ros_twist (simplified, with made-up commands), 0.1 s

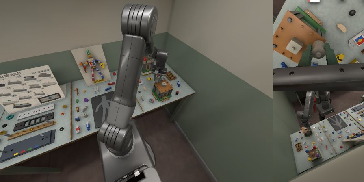R 383 -428 162, 0 0 -100, 71 70 0, 28. Base. Camera -98 -32 743, 58 -25 -77, -39 -92 0

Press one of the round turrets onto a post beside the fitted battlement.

twist: {linear: {x: 0.000, y: 0.000, z: 0.000}, angular: {x: 0.00, y: 0.00, z: 0.00}}
gripper: {position: 0.018}
cmd_vel: {linear: {x: 0.000, y: 0.000}, angular: {z: 0.00}}
